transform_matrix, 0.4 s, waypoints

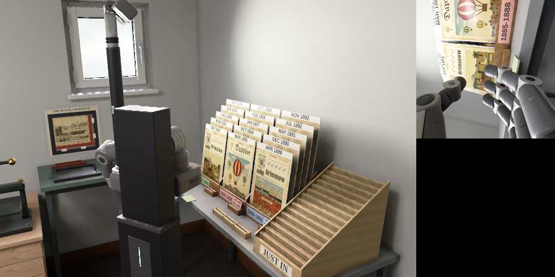R 449 290 59, 84 -51 18, 15 -10 -98, 31, tips 0 -49 180, 30 6 176, 0 6 176, -30 5 176. Base. Camera -1078 -909 820, 82 52 -23, 53 -85 -3
matrix: -0.523 0.154 0.838 0.449 -0.852 -0.096 -0.514 0.290 0.002 -0.983 0.181 0.059; gripper: 0.031; thumb: 0.000 -0.049 0.180; index: 0.030 0.006 0.176; middle: 0.000 0.006 0.176; ring: -0.030 0.005 0.176
base: 0.000 0.000 0.000

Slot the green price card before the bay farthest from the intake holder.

matrix: -0.523 0.154 0.838 0.449 -0.852 -0.095 -0.514 0.290 0.001 -0.983 0.181 -0.012; gripper: 0.018; thumb: 0.000 -0.039 0.176; index: 0.030 0.002 0.172; middle: 0.000 0.002 0.173; ring: -0.030 0.002 0.172
